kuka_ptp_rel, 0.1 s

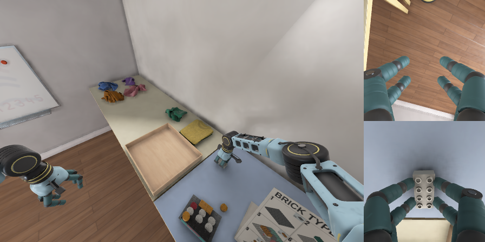R joints 70 29 -113 52 95 -54 -103, 542 -262 26, 0 0 -100, -63 78 0, 24, tips 18 -21 130, 19 20 130, -19 20 130, -19 -20 130. L joints 72 101 -89 124 83 -74 -7, 329 420 221, 1 0 -100, -86 51 -1, 45, tips 18 31 131, 19 -30 131, -19 -31 131, -19 30 131. Torso joints 772. Base. Camera 137 -1 739, 74 -2 -67, -3 -100 0

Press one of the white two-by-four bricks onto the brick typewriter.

R: PTP_REL {A1 1.32, A2 1.04, A3 -0.06, A4 2.18, A5 -0.51, A6 -0.74, A7 0.58}
R: GRIP(9.5)
L: GRIP(45.1)
